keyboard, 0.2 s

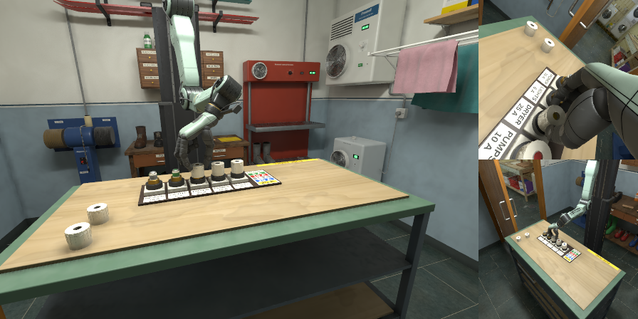R -140 207 694, 0 100 -1, -92 -1 -39, 33, tips 19 29 148, 31 81 150, 8 81 149, -14 51 68. Base. Camera 300, 0 27 96, 100 2 0

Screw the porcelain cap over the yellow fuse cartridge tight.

> e9 x15
